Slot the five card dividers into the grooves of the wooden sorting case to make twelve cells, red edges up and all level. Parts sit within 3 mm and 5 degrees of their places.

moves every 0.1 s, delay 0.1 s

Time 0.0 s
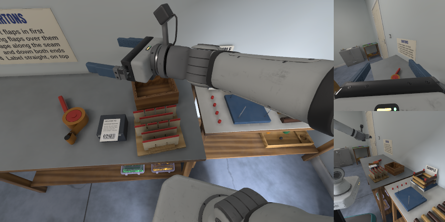C553 R463557336407511535536507593110e553515237 E515553

hold
B500500497
B500500489
B500500475
R501500501 B500500459
B500500444
B499500429
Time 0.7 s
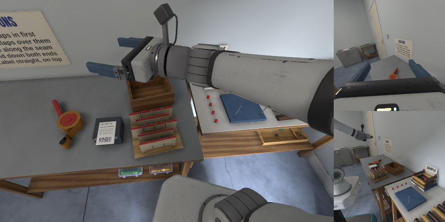C553 R464557336407511535536507593110e553515237 E515553

R501500500 B499500417
B499501406
B500501397
R501500501 B500501389
R501500501500501500500 B500502384
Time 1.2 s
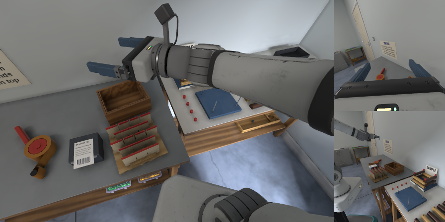C553 R464557337407511535536508593110e553515237 E515553

B500503382
B500503383
B498504387
R498500499 B499504394
B501502407
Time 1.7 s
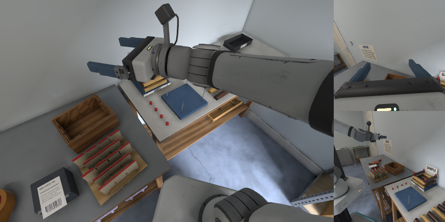C553 R464557337407511536537507593110e554515237 E515553

B501504419
B500505433
R497500498 B502504447
B502504461
R499500499500499500500 B502505473
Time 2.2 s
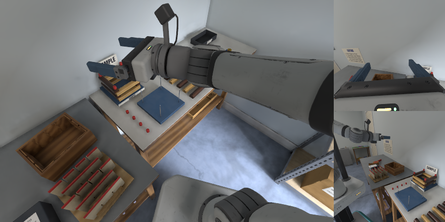C553 R464557336407511536537508593110e553515236 E515553

B509505474
R500500501 B521504462
B532503440
R501501504 B539502417
B542500402
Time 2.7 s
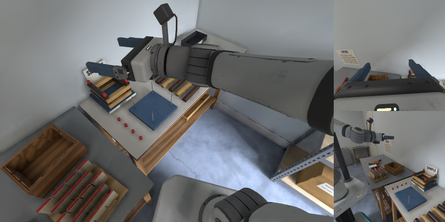C553 R464557337407511535536507593110e553515237 E515553

B540499396
R501500501 B534500403
B523500421
R499500498 B511498447
hold
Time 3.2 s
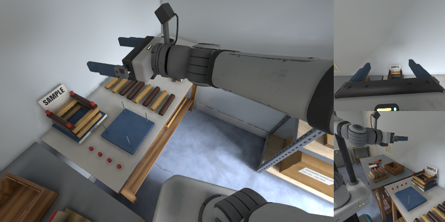C553 R464557337407511535536508593110e553515236 E515553

hold
R499500499
hold
R499500500
hold
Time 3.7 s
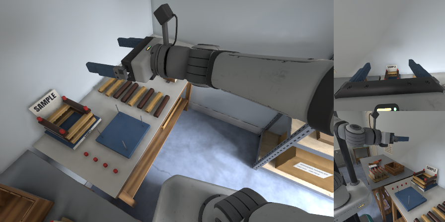C553 R463557336407511535536508593110e553515237 E515553

hold
hold
hold
B500500500
E507500
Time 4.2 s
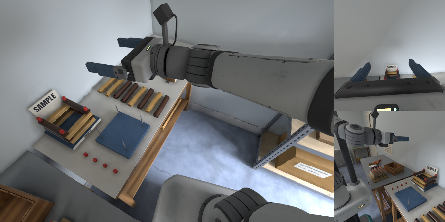C553 R463557336407511535536508593110e553515237 E515553

E525500
E553500
E584500
E614500
E638500
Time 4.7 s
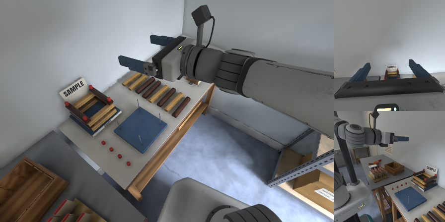C553 R495557342421511561562508578110e552515221 E532553

E656500
E666500
E668500
E662500
E649500
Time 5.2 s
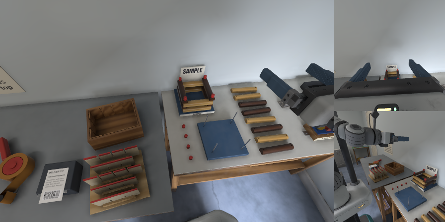C553 R579557309494511599600508506110e526515185 E580553

E628500
E600500
E568500
hold
hold
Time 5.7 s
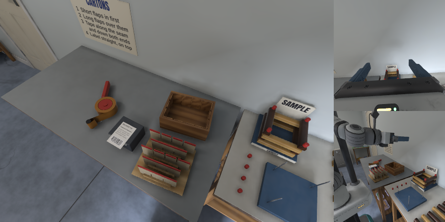C553 R606557260543511589589508456110e499515179 E610553

hold
hold
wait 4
R500501500e502496501
Re504491501
Re506486502
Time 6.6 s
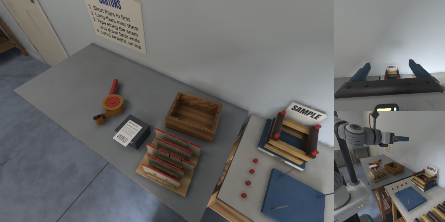C553 R607558258545511589588508454110e499515179 E611553

Re508482503
Re510480503
Re511478504
Re512478504
R500500500e512479504
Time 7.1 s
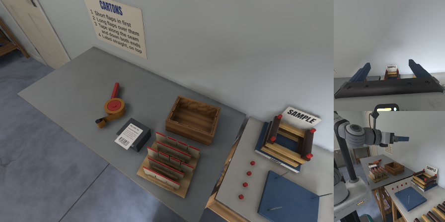C553 R607567258545511589588508454110e504513181 E611553

Re511481504
R500499500e509485503
Re506489502
hold
hold
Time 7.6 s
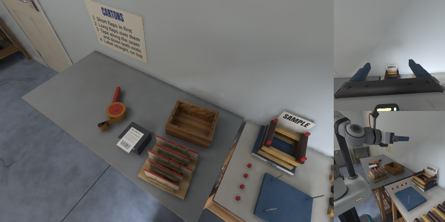C553 R607574258545511589588507454110e508514182 E611553

hold
hold
hold
R493501504498497500460
R484502509496493501460
R474505516494489502460
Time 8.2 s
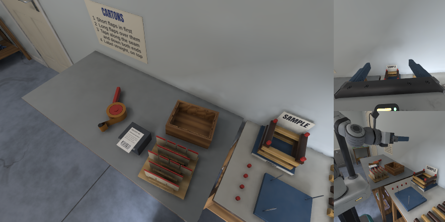C553 R605574259542513590590507456103e507514181 E611553

R467508520493487502460
R463512522492485501460
R462514522491484501460
R463516522490483501460
R463518522491483501462
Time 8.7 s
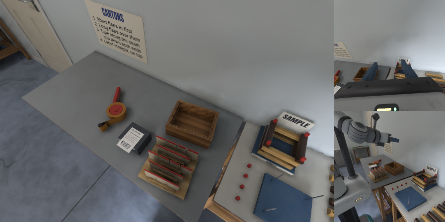C553 R587580270519527594598505479058e506514179 E611553

R462519522491484500500
R462520522491484499500
R462522521491483499500
R463524521491483499500
R463525520491484498500
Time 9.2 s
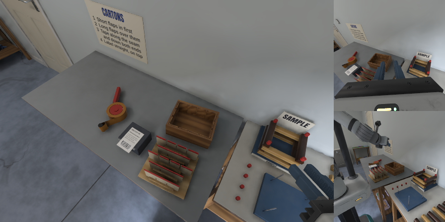C553 R567591281492542590600503508024e513513181 E611553

R463526520492484498500
R463527520492483498500
R464529520492483497500
R464530519492484496500
R464530519493484496500
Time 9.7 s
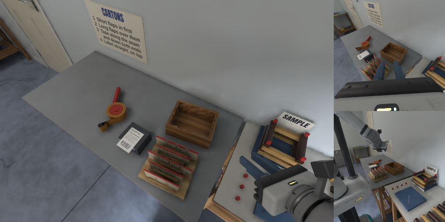C553 R548605292469556577593501536024e523513191 E611553

R464531519493484496500
R464532519493483496500
R464533519493483495500
R465534519494484495500
R466536519494484495500
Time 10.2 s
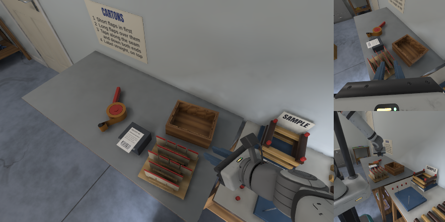C553 R531621301456567559580500560024e528516207 E611553

R466537519495484494500
R466537519495483494500
R467537518495484494500
R468537518496484494500
R469536517497485495500
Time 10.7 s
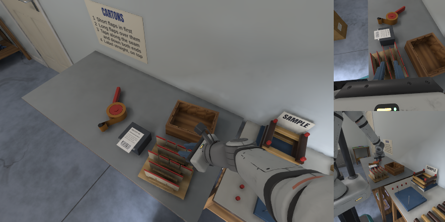C553 R511642313449578535557500582024e528527235 E611553

R475529514497488496500
R483521510498492497500
R492510505500496498500
R498503501
hold
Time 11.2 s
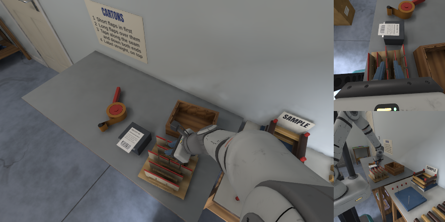C553 R501654318449582524543500590024e525533245 E611553

R501499499500500500500
R500500500
hold
R500500500
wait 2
R499507497
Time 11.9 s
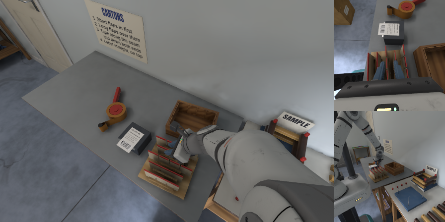C553 R501654318449582524543500590024e525533245 E611553

R498517495
R497528492499500500500
R497534492
R498536494
R500534497
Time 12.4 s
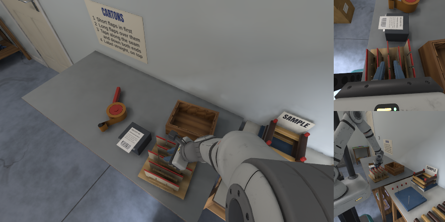C553 R500668315449583523542501591024e525540253 E611553

R500528499
R500521499
R500512499
hold
hold
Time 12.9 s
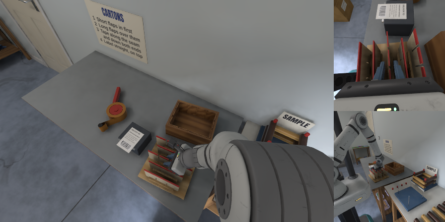C553 R500678314449583523542501591024e526546259 E611553

R500500500500499500476
R500500500
hold
hold
hold
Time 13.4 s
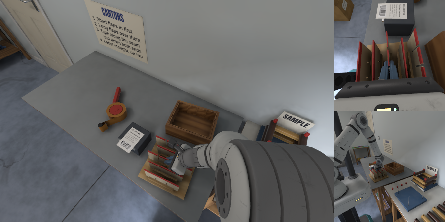C553 R500678315449583523542500591003e526546259 E611553

hold
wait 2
R500489500
R500476500
R500461500
R501451501
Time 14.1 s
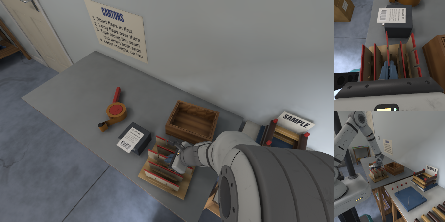C553 R500669315449583523542500591002e525540253 E611553

R506448509
R511453520
R518469533
R523484543500499500500
R526495548
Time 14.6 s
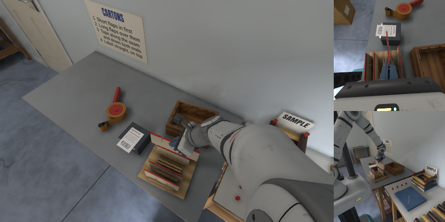C553 R507649327449583523541501591002e528535248 E611553

R527499550501499500500
R527501549
R527501549
R527502550501499499500
R527502550
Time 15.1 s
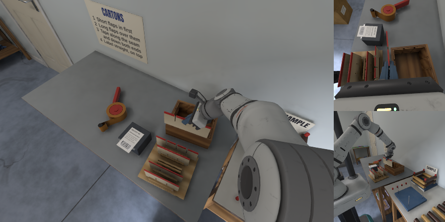C553 R521649353449583522539500592002e535551262 E611553

R527501549
R526501547501500500500
R521500539
R515500528
R507499515501500500500
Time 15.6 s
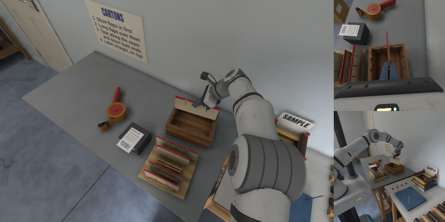C553 R533650374449583522539500592002e541574275 E611553

hold
hold
hold
hold
hold
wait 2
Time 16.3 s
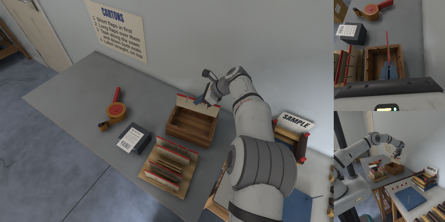C553 R534650375449583522539499592002e541576275 E611553

hold
R500508498
R500517497
R500521498
R500521499
R500525499
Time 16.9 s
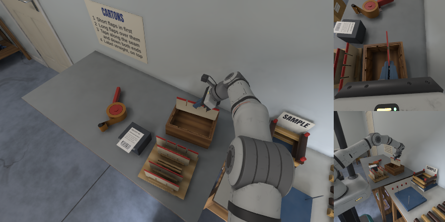C553 R534658374449583522539499592002e542578276 E611553

R500531499
R500533500
R500532500
R500526500
R499519500
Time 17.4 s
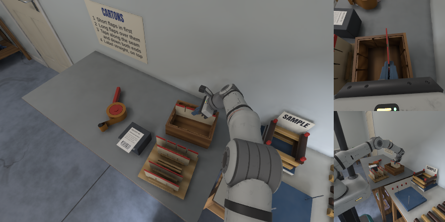C553 R534673374449583522539499592002e542587279 E611553

R498509500
R498503500
hold
hold
R498500500500500500512
hold
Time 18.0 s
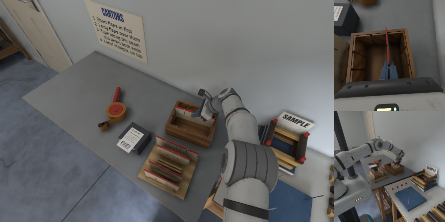C553 R534676374449583522539499592002e542588279 E611553

hold
hold
hold
hold
hold
